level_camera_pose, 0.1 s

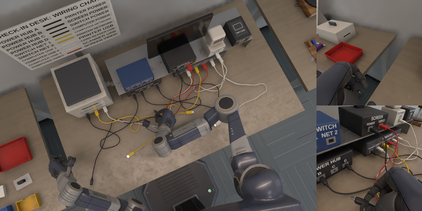R 7 1168 186, -36 88 31, 64 0 76, 0, tips 17 36 124, 16 57 125, 7 46 62, -10 43 55, -22 42 50. L -407 1121 -13, 10 88 46, 98 1 -22, 13, tips 17 -27 107, 17 -67 108, 6 -43 74, -10 -41 66, -21 -39 60. Base. Camera 1996, 0 98 19, 100 0 0
R502792296464588531564500576000t500500500i500500500m500500500r500500500l500500500 L398780247510588546598501478013t500500500i500500500m500500500r500500500l500500500 B500500500

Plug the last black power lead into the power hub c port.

R500795305474588539583500556000t501516494i503483493m500500499r500500499 L398780247510588546598500478013t500500501l500500499
